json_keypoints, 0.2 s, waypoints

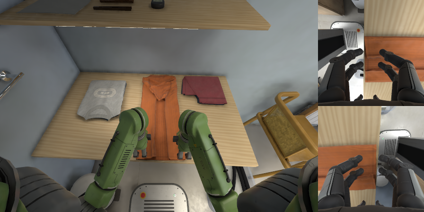R 298 -108 124, 1 -1 -100, -100 1 -1, 38, tips 18 -27 147, 18 27 146, -18 27 147, -18 -27 146. L 305 83 123, 0 0 -100, 100 0 0, 38, tips 18 27 146, 18 -27 147, -18 -27 147, -18 27 147. Base. Head 0 54. Camera 88 2 751, 59 0 -81, 0 -100 0
{"right": {"points": [296.1, -107.3, 243.5, 326.7, -108.2, 123.9, 268.5, -107.7, 123.2], "thumb": [18.3, -27.0, 146.9], "index": [18.4, 27.2, 146.5], "middle": [-18.4, 27.0, 146.6], "ring": [-18.4, -27.1, 146.5]}, "left": {"points": [304.6, 82.7, 243.1, 334.0, 82.7, 123.2, 276.4, 82.9, 122.9], "thumb": [18.4, 26.8, 146.5], "index": [18.4, -26.8, 146.8], "middle": [-18.4, -26.8, 146.9], "ring": [-18.4, 26.7, 146.8]}, "base": [0.0, 0.0, 0.000], "head": [-0.001, 0.950]}

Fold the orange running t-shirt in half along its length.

{"right": {"points": [304.4, -109.1, 241.0, 334.2, -109.7, 121.1, 275.9, -109.1, 120.8], "thumb": [18.3, -27.1, 146.9], "index": [18.4, 27.3, 146.4], "middle": [-18.4, 26.5, 146.6], "ring": [-18.4, -27.2, 146.4]}, "left": {"points": [313.1, 80.9, 240.7, 341.5, 81.2, 120.6, 283.9, 81.4, 120.8], "thumb": [18.4, 26.9, 146.4], "index": [18.4, -26.9, 146.7], "ring": [-18.4, 26.8, 146.7]}, "base": [-3.3, 0.1, 0.005]}
